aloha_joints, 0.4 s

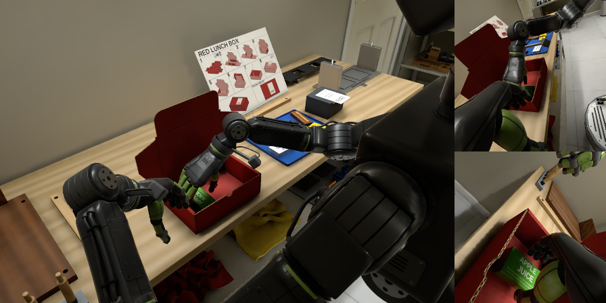R joints 50 0 -54 76 51 -68 -39, 507 129 841, 25 0 -97, 4 100 1, 62, tips 15 8 124, 21 86 125, 4 86 125, -12 86 122, -27 88 110. L joints 20 53 4 108 98 -96 -26, 379 291 960, -18 -21 -96, -51 85 -8, 75, tips 15 -1 124, 21 -92 125, 4 -91 125, -12 -92 122, -27 -93 108. Torso joints 402. Base. Camera -67 532 1482, 61 -54 -58, -68 -74 -3
[0.343, 0.918, 0.062, 1.889, 1.708, -1.683, -0.459, 0.78, 0.015, -0.001, 0.124, 0.021, -0.092, 0.125, 0.004, -0.091, 0.125, -0.012, -0.092, 0.122, -0.027, -0.093, 0.108, 0.875, -0.001, -0.939, 1.319, 0.885, -1.183, -0.676, 0.65, 0.015, 0.008, 0.124, 0.021, 0.086, 0.125, 0.004, 0.086, 0.125, -0.012, 0.086, 0.122, -0.027, 0.088, 0.110, 0.402, 0.000, 0.000, 0.000]

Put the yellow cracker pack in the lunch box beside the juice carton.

[0.343, 0.919, 0.062, 1.888, 1.708, -1.683, -0.459, 0.78, 0.015, -0.002, 0.124, 0.021, -0.092, 0.125, 0.004, -0.091, 0.125, -0.013, -0.092, 0.122, -0.027, -0.093, 0.109, 0.889, -0.001, -0.932, 1.331, 0.890, -1.203, -0.665, 0.65, 0.015, 0.008, 0.124, 0.020, 0.086, 0.125, 0.004, 0.086, 0.125, -0.012, 0.086, 0.122, -0.027, 0.088, 0.110, 0.402, 0.000, 0.000, 0.000]
